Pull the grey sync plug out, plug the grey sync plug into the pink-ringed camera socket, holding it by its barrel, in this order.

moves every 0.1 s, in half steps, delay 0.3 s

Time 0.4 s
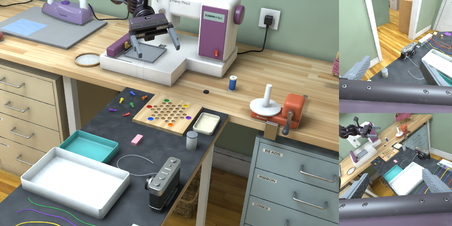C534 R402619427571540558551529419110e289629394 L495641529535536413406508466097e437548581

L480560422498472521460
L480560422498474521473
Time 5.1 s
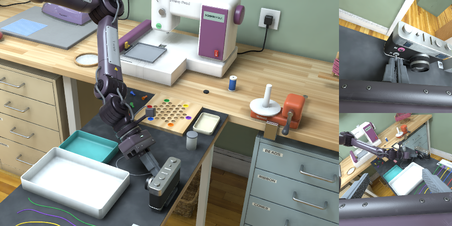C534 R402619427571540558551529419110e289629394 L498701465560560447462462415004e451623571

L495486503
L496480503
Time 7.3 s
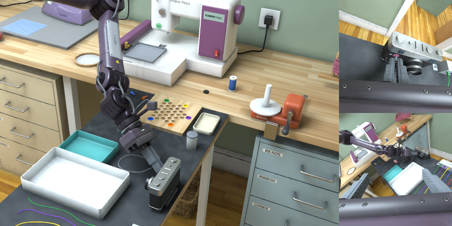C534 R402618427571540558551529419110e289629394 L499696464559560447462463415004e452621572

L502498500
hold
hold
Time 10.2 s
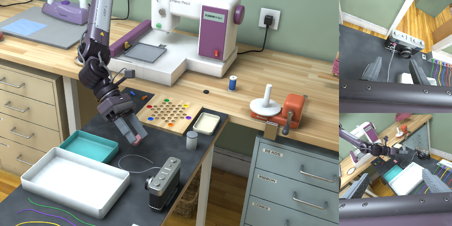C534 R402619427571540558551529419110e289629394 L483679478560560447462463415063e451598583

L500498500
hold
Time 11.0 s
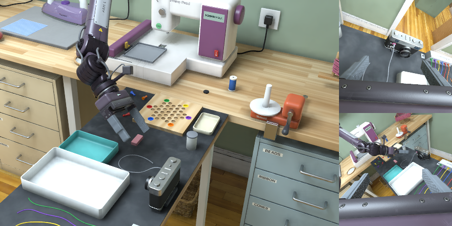C534 R402619427571540558551529419110e289629394 L482677479560560447462463415110e451596584

hold
hold
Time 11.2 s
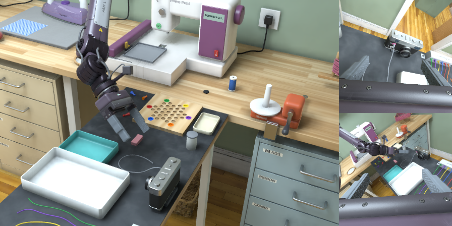C534 R402619427571540558551529419110e289629394 L482677479560560447462463415110e451596584

hold
hold
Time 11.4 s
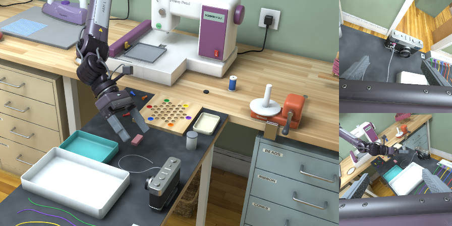C534 R402619427571540558551529419110e289629394 L482677479560560447462463415110e451596584

done
